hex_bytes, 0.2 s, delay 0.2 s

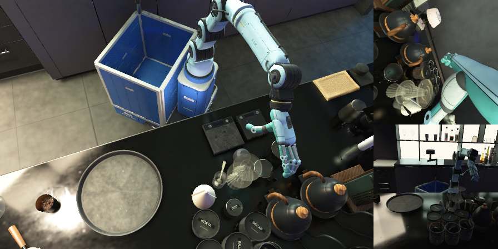R 300 841 314, -45 83 -34, 56 -3 -83, 114, tips 18 -44 125, 25 154 125, 5 155 126, -15 156 121, -37 150 98. Camera 1120, 3 90 44, 100 -4 0

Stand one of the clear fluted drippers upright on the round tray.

8017FB8057FE7F4800000800800800800800800800800800800800800800800800
